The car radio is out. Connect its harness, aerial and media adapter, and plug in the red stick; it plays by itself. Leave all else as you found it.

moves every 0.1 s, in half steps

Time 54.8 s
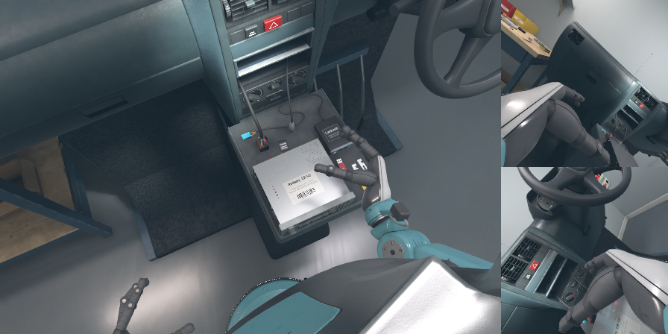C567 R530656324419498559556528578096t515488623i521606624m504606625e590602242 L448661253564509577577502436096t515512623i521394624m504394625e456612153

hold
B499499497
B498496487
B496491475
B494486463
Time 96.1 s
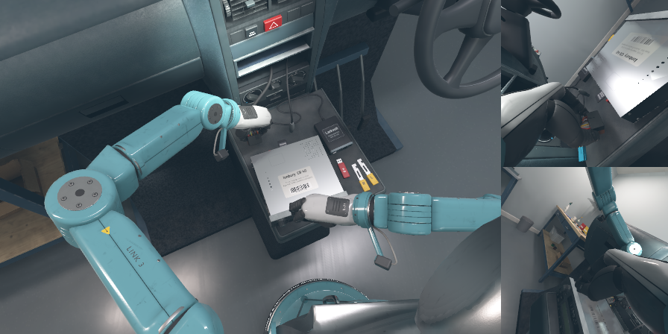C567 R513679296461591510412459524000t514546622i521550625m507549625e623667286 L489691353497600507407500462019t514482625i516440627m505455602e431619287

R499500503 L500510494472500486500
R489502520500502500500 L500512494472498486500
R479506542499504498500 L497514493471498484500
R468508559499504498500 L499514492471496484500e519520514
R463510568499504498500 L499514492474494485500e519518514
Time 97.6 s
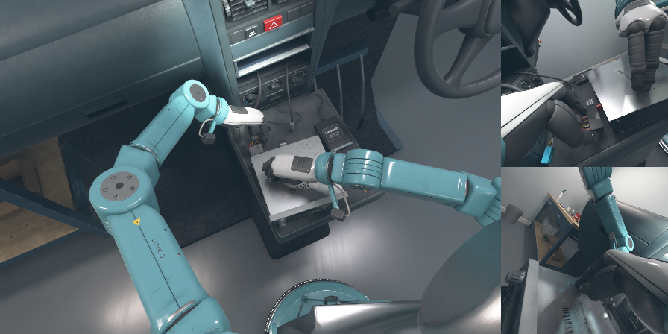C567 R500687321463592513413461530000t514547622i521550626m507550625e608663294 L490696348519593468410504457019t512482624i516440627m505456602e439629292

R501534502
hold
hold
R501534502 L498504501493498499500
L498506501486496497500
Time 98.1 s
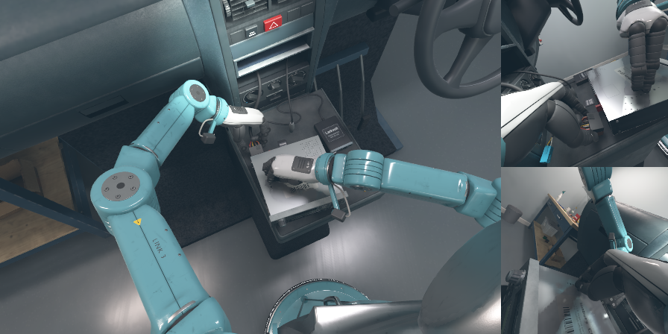C567 R500688321462592513413460529000t514548622i521550626m507550625e609663294 L490696347520592466410503456019t512482624i516440627m505455602e440630292

L500506500484496498500
L499506498486496497500
L499508498486496497500
L497508499486496497500
L497506499488498498500
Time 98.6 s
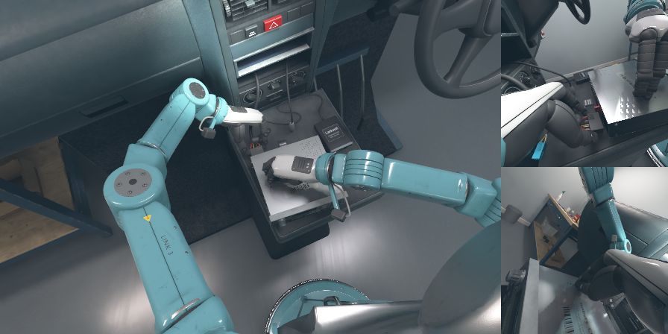C567 R500688321462592513413460529000t514548622i521550626m507550625e609663294 L490697347523587456412500453019t511482624i516440627m505455602e443632294

hold
L498506501
hold
hold
L498506496494498502500
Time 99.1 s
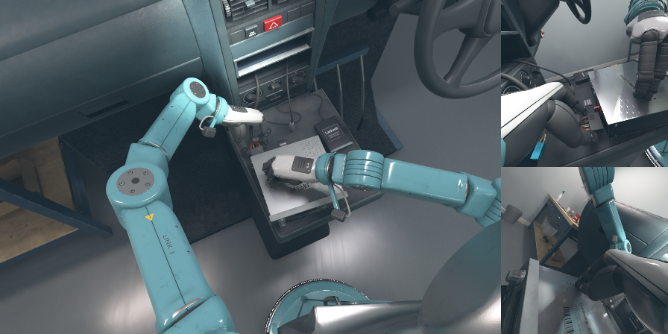C567 R500688321462592513413460529000t514548622i521550626m507550625e609663294 L491697347523586455412499453019t511482624i516440627m505455602e444632295

L500508494493498503500
L498508494491498504500
L500506494491498504500m500498505
L498504494
L496502495
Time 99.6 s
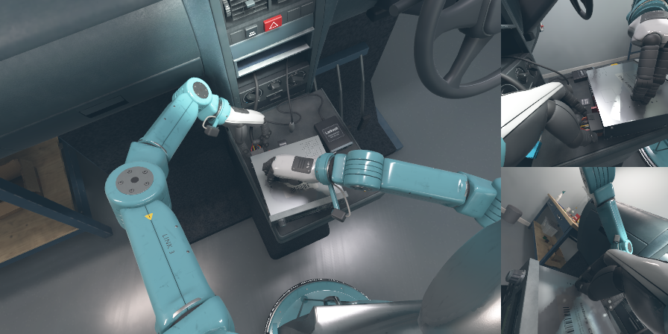C567 R500688321462592513413460529000t514548622i521550626m507550625e609663294 L491697345521585452413494452019t510482624i516440626m505456601e444631295

L498504496m500497506
L498504496496500500500m500495507
L498504494m500494507
L498506494495500498500
L498508494493500499500
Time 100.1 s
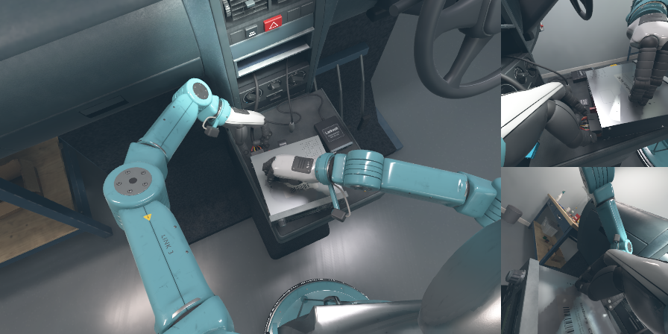C567 R500688321462592513413460529000t514548622i521550626m507550625e609663294 L491697344522584450413494452019t509481624i516440627m505455601e443631295

L500510494490502498500
L498512494490502498500
L498512494490500498500
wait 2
L497510497
hold
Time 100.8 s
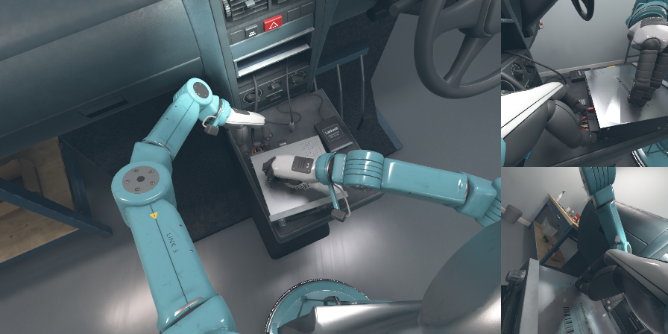C567 R500688321462592513413460529000t514548622i521550626m507550625e608663294 L492697343523581446412493452019t508481624i516440626m505455600e446633296

hold
L497512493496500500500
L498514490493498499500
L499516487
L499516487493500499500
L500518485493500499500
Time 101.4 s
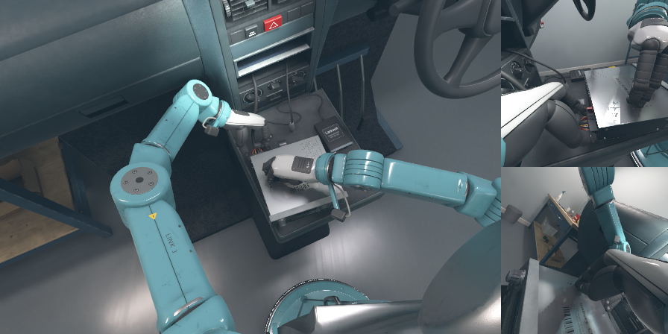C567 R500688321462592513413460529000t514548622i521550626m507550625e609663294 L492697343524580445413492451019t508481624i516440626m505455600e446633295

L501520482493500499500
hold
hold
hold
L500516489498500501500
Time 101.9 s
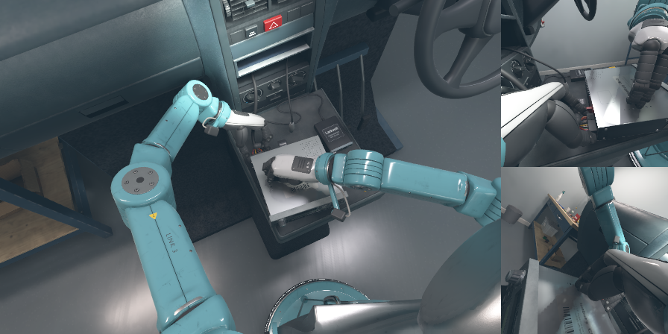C567 R500688321462592513413460529000t514548622i521551626m507550625e608663294 L492698342524580445413492451019t508481624i516440627m505455600e445633295

L500514494503500501500
L497510499505500502500
L496510502505502502500
L496510502503500501500
hold
